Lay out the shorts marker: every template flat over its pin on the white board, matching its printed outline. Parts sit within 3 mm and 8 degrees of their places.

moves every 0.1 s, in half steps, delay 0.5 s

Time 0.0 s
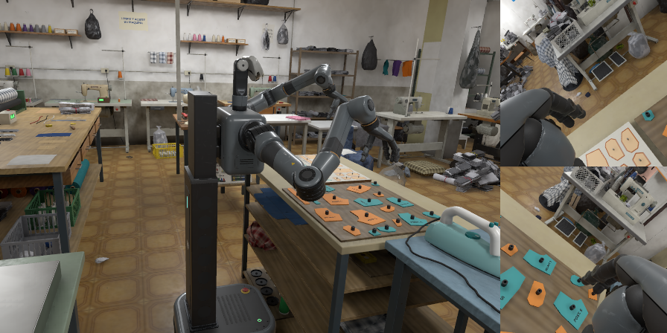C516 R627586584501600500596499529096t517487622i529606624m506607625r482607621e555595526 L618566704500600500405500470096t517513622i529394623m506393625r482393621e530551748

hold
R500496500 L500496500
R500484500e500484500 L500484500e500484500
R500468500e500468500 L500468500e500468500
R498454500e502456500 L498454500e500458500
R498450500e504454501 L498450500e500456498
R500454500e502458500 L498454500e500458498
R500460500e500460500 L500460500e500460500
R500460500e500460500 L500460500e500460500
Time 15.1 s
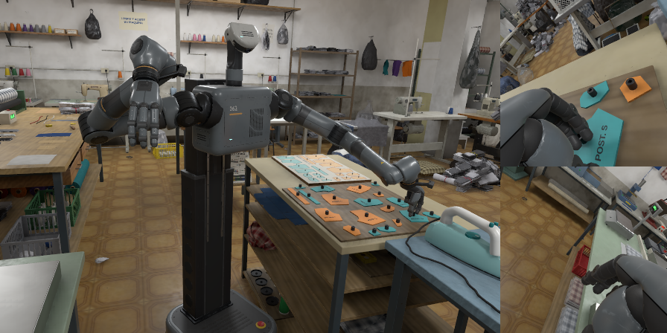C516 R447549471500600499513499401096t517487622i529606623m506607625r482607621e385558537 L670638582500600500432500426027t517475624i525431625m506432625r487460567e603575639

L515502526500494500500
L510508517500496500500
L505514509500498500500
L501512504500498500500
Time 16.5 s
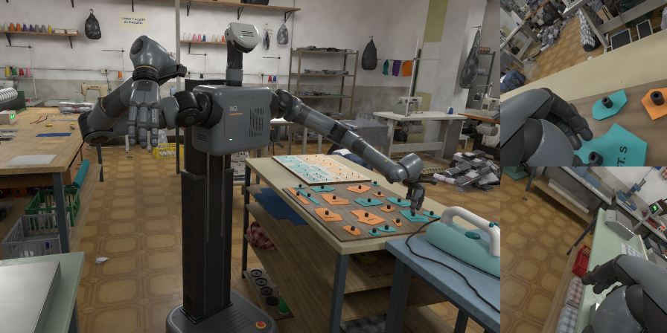C516 R447549471500600499513499401096t517487622i529606623m506607625r482607621e385558537 L675637590500600500437500422027t517475624i525431625m506432625r487460567e603575642

L500512500
L500512500
L500512502
L500500500
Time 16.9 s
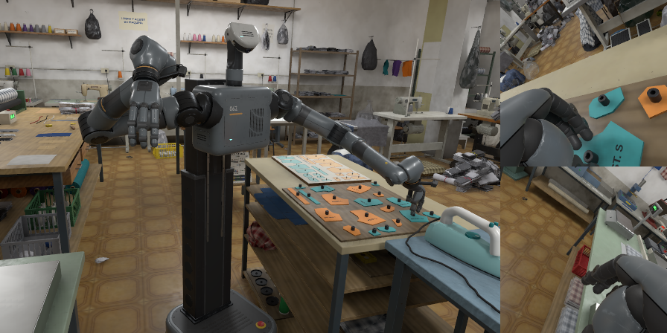C516 R447549471500600499513499401096t517487622i529606623m506607625r482607621e385558537 L675640590500600500437500422027t517475624i525431625m506432625r487460567e603576640

Lm500499500
hold
hold
hold
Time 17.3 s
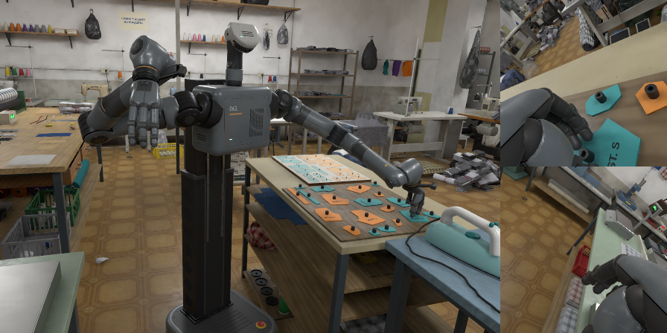C516 R446549471500600499513499401096t517487622i529606623m506607625r482607621e385558537 L675642590500600500437500422027t517475624i525432625m506432625r487460567e603576640

hold
L498500502t500496500i500503500m500504500
L498498502t500495500i500504500m500505500
Lt500495500i500505500m500505500
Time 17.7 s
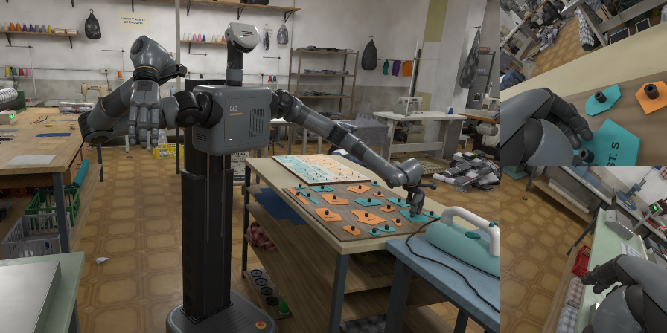C516 R447549471500600499513499401096t517487622i529606623m506607625r482607621e385558537 L675641590500600500437500422027t517475624i525432624m506431625r487460567e603576640

Lt500495500i500505500m500506500
Lt500495500i500505500m500506500
Li500505500m500506500
Lt500495500i500505500m500505500
Lt500497499i500501500m500502499
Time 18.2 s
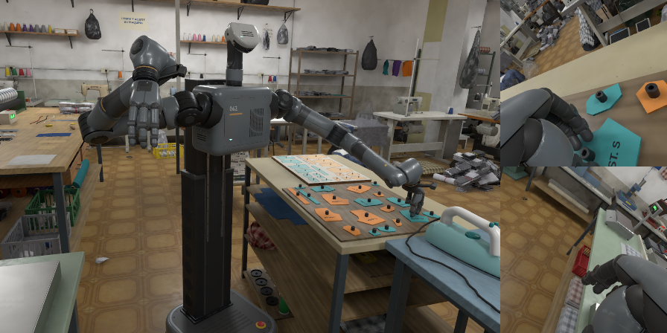C516 R447549471500600499513499401096t517487622i529606623m506607625r482607621e385558537 L675641590500600500437500422020t517471624i525434625m506435625r487460567e603576640

Lt500493498i500503499m500503498r500500498
L500498500r500500497
L500488500t500493498i500505499m500503499
L500474502t501494498r500500497
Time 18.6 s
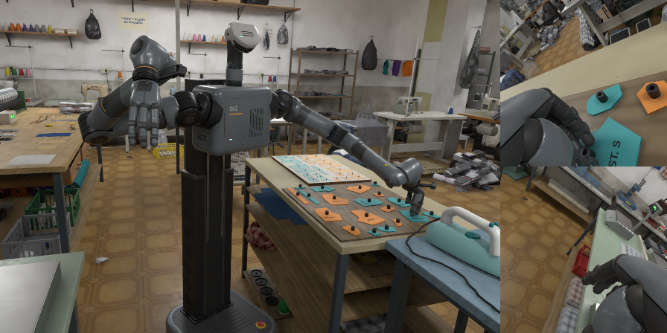C516 R447549471500600499513499401096t517487622i529606623m506607625r482607621e385558537 L675641590500600500437500422009t517466624i525440625m506441625r487460567e603576640

L497462506500498500500r500500497
L492454515500492500500i500504498
L482456532500484500500r500500497
L469466550500478500500
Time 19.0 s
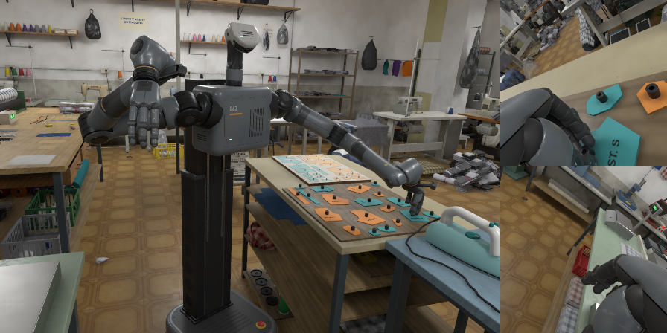C516 R447549471500600499513499401096t517487622i529606623m506607625r482607621e385558537 L675641590500600500437500422006t517464623i525441625m506443624r487460565e603576641

L459478571500474502500t500494498i500505498r500500497
L450488588500472502500t500493498m500503499r500499498e486482579
L445496596502472500500t501492498r500499498e481478584
L445500598502472500500e475478582
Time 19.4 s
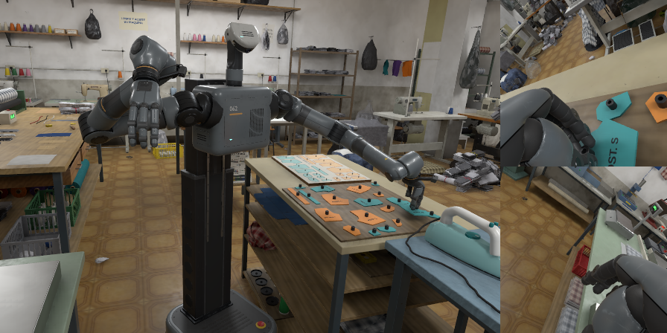C516 R447549470500600499513499401096t517487622i529606623m506607625r482607621e385558537 L674632592500600500440500420005t517464623i525441625m506444624r487460561e603573645

L445500596500472502500r500499499e472474579
L445500596500472502500i500505499r500499499e468466577
L443502596502472502500e466460572
L443502598502472502500
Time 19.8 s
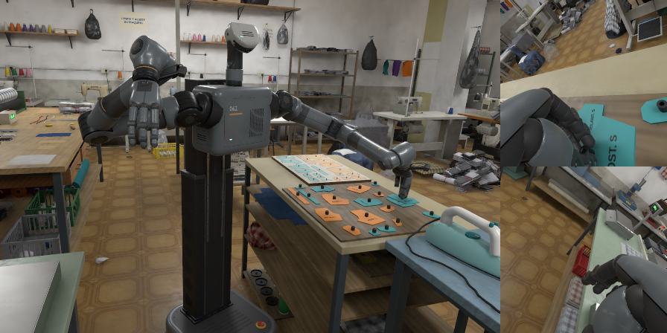C516 R447549470500600499513499401096t517487622i529606623m506607625r482607621e385558537 L664628608500600500457500410004t517463623i525442624m506444624r487459558e600570662

L445500598502472502500
L445500598500472502500
L443500596500472502500
L443500596502474502500t499493498m500503499r500499499
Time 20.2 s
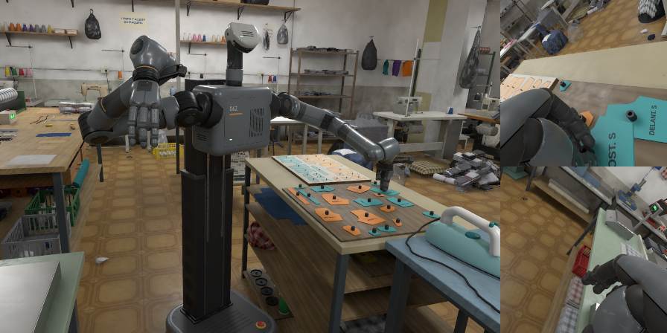C516 R447549470500600499513499401096t517487622i529606623m506607625r482607621e385558537 L652628628501600500476500403003t518463623i525441624m506444624r487458557e593563679

L445500596502474500500
L445500596502472500500t499494498
L445500596502472500500t500493498i500504499
L443500596500472500500
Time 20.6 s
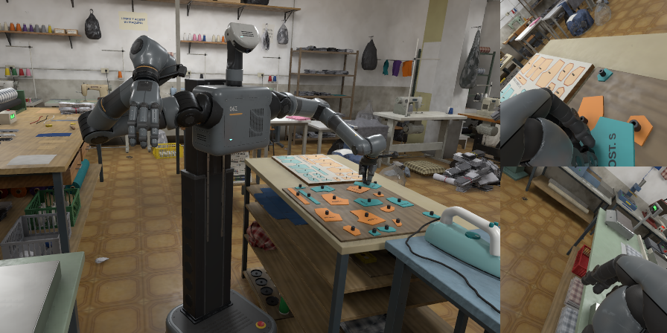C516 R447549471500600499513499401096t517487622i529606623m506607625r482607621e385558537 L640628649500600499495499400003t518463623i525442625m506444624r487458557e584552692

L445500596502472500500t501494498
L446500594502474500500
L446500592502474500500t500495499i500504499r500500501e412520523
L446500592500474502500t499497499i500502499m500501499r500501502e409534515
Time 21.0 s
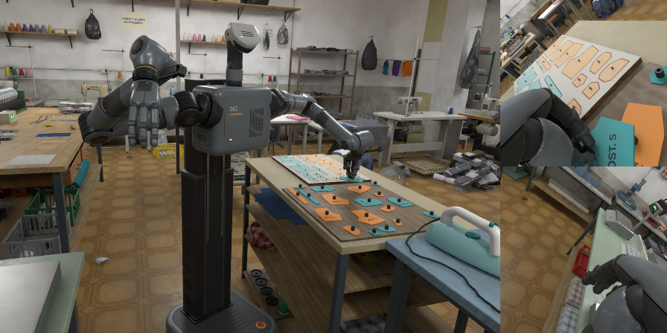C516 R447549471500600499513499401096t517487622i529606623m506607625r482607621e385558537 L629628669500600500515500401003t517463623i525442624m506444624r486457556e567553704

L444502592500472502500r500501503e416530507
L446502592502472500500e423530500
L446500594502474500500t500497499r500501502e426526496
L446500592502474500500t500495498i500504499m500502499e433528491
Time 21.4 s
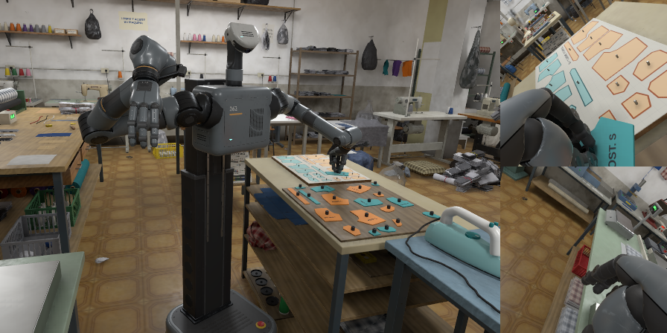C516 R447549471500600499513499401096t517487622i529606623m506607625r482607621e385558537 L617628689500600500534500406003t518463623i525442625m506444624r486457556e548556711

L444500592502474500500m500503499r500500499e441526488
L446502592500474500500t501494498e449528485
L446502594500474500500r500499498e460526485
L446500592502474500500
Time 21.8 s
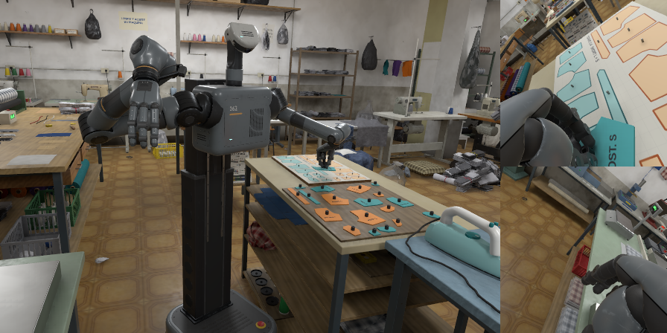C516 R447549471500600499513499401096t517487622i529606623m506607625r482607621e385558537 L605628709500600499553499415004t517463623i525441624m506444624r487458559e531563711

L451500584502474500500t500494499
L456502575502472500500r500500499
L464514558502472500500
L475526541500476500500
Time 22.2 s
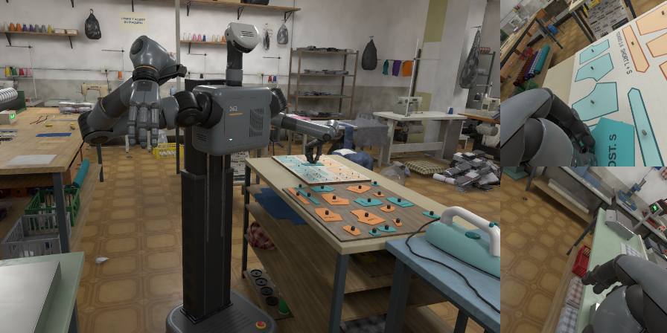C516 R447549471500600499513499401096t517487622i529606623m506607625r482607621e385558537 L593628730500600499568499427004t517463623i525442625m506444624r487458558e519569708

L487528525500482500500t499495498i500503499m500502499e512506500
L494522513502488500500t499496498m500501499r500500501
L497512506t499497499m500501500r500500502
hold
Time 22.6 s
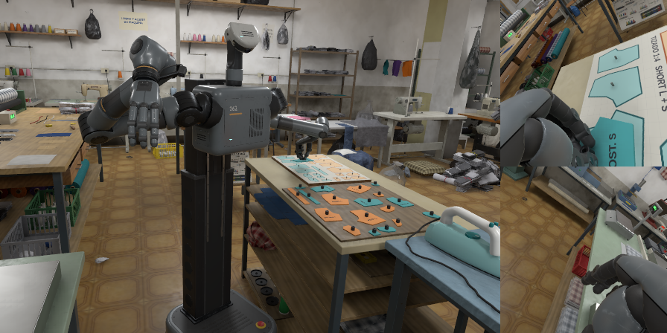C516 R447549471500600499513499401096t517487622i529606623m506607625r482607621e385558537 L582629747500600500582500443004t518463623i525441625m506445624r486458557e517570707

Lt500495499m500502499
hold
L500500498500502502500
L504500499502514502500
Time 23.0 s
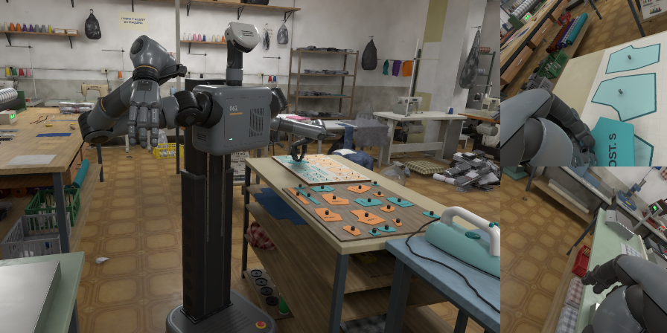C516 R447549471500600499513499401096t517487622i529606623m506607625r482607621e385558537 L579634752500600500588500453004t517463623i525441625m506444624r487458557e518571707

L508500499502526502500t500496499e490500499
L510500497504532502500e487512492
L508502497504530502500r500501501e485516490
L506506499502520500500e491514493
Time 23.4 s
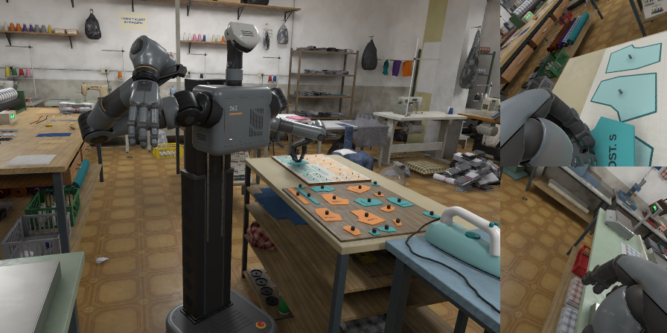C516 R447549471500600499513499401096t517487622i529606623m506607625r482607621e385558537 L579634752500600500588500453004t517463623i525442625m506444624r487458559e518571707

L502510500m500501500
L500510500i500502500
L500512500e503514494
L500512500e505514495
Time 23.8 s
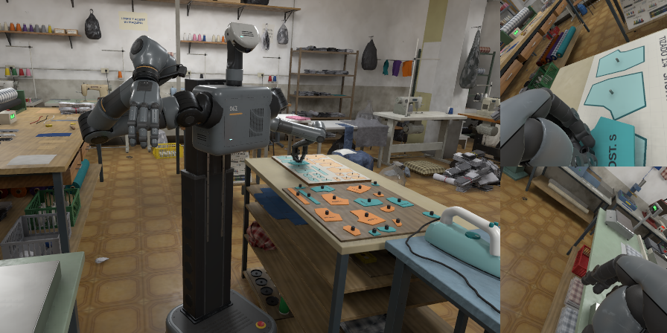C516 R447549471500600499513499401096t517487622i529606623m506607625r482607621e385558537 L581634752498600502578503437004t517463623i525442625m506444624r487458559e516572706

L500510500t500497499i500503499r500500501e502508496
L500510500
L500512500
L500510500i500502499r500500501
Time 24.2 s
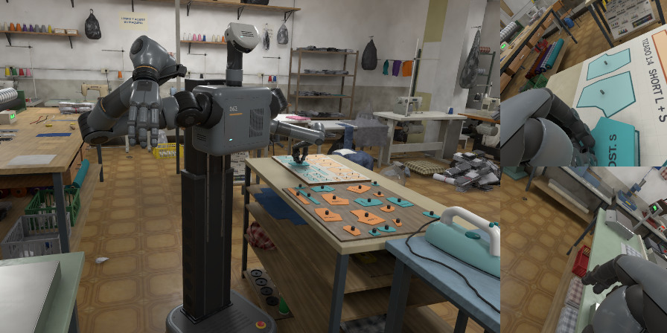C516 R447549471500600499513499401096t517487622i529606623m506607625r482607621e385558536 L581636752498600503574503433004t517463623i525441625m506444624r487459560e516575705

hold
hold
L500504500t500498500i500501500
Lt500499500m500501500
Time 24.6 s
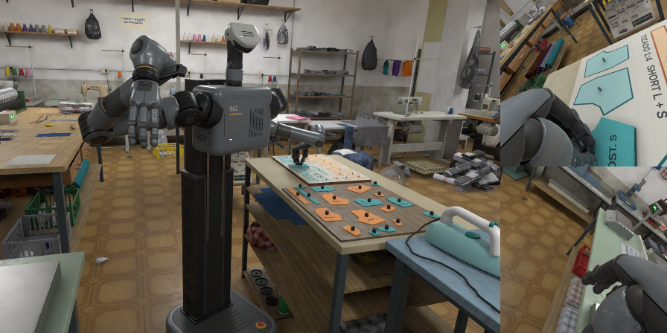C516 R447549471500600499513499401096t517487622i529606623m506607625r482607621e385558537 L581639752498600503574503433004t517463623i525441625m506444624r487459560e516576704

Lt500501500i500499500m500499500
Lt500502500i500499500m500498500
Lt500503500i500498500m500497500
L500502500t500504500i500497500m500497500
L500494500t500511500i501492500m500490500r500501502
L500482498t500514500i501492500m500489500r500501503
L505466493500504502500t500509500m500492500r500501504
L512458483500512502500t500503500i500498500r500500503
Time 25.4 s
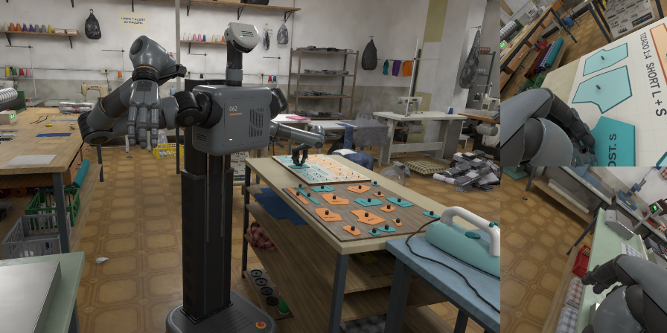C516 R446549470500600499513499401096t517487622i529606623m506607625r482607621e385558537 L581640752498600503574503433006t517464623i525440625m506442624r487459561e516576704

L525462465500520500500r500500503
L537470446498526500500e497486506
L549480430498530500500e509490507
L557486421498530500500e520498505
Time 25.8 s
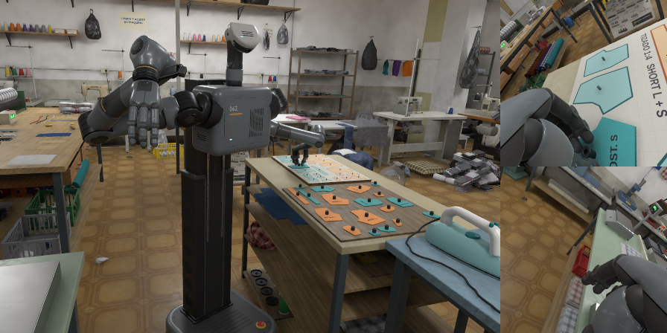C516 R447549471500600499513499401096t517487622i529606623m506607625r482607621e385558537 L581637752498600503574503433026t517475623i525432625m506433624r487460563e515575705

L559492415498530500500e528504504
L560498413498530502500e536506505
L560500413500530500500e542508503
L560500413498530500500e544508502
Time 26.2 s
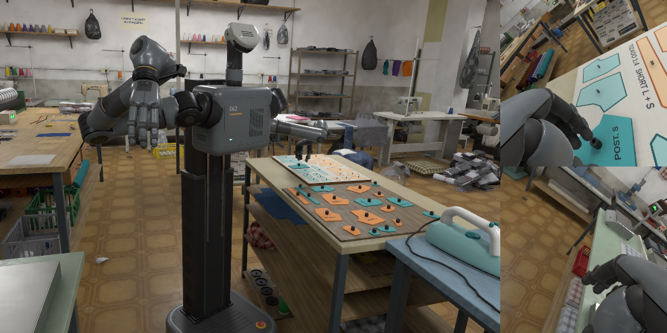C516 R446549471500600499513499401096t517487622i529606623m506607625r482607621e385558537 L588630743498600502562503422028t517476623i526431625m506431624r487460567e515573706

L560500413498530500500e548510500
L562500413498530500500e555510499
L560500413498530500500e557508497
L560500413498532500500e559504496
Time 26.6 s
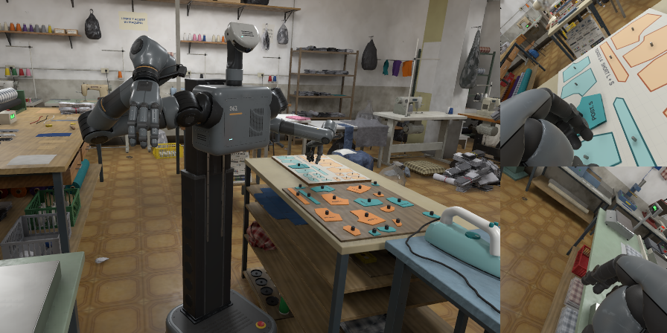C516 R447549471500600499513499401096t517487622i529606623m506607625r482607621e385558537 L600628724498600502543503410028t517475623i525431625m506431624r487460567e523574707

L559500415498532500500e562504492
L559500415498530500500e566504488
L560500413498530500500e569504485
L560500413498530500500e569502483
